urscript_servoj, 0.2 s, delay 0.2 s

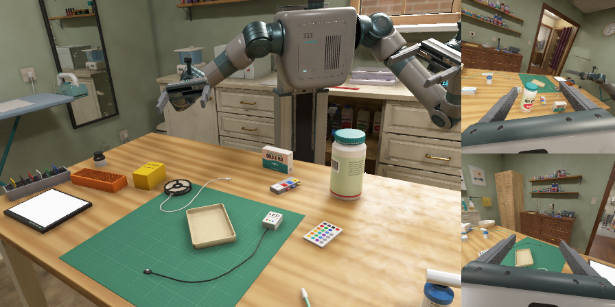R joints -38 46 48 143 28 -43 -138, 471 -548 252, 98 -17 -14, -18 -98 -10, 117. L joints 30 30 -6 131 -95 68 11, 537 91 304, 36 -92 -16, -83 -40 40, 111. Torso joints 669. Camera 1393 -510 483, -92 9 -39, 13 99 -7
servoj([-0.6644, 0.8053, 0.8431, 2.4956, 0.4888, -0.7490, -2.4067]) # right
rq_move(22) # right
servoj([0.5150, 0.5313, -0.1037, 2.2917, -1.6541, 1.1821, 0.1846]) # left
rq_move(33) # left
set_torso([0.669])

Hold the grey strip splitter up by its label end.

servoj([-0.5639, 0.8775, 0.5394, 2.2770, 0.4437, -0.3034, -2.4916]) # right
rq_move(44) # right
servoj([0.5510, 0.4936, -0.1972, 2.2783, -1.6707, 1.2048, 0.1147]) # left
rq_move(65) # left
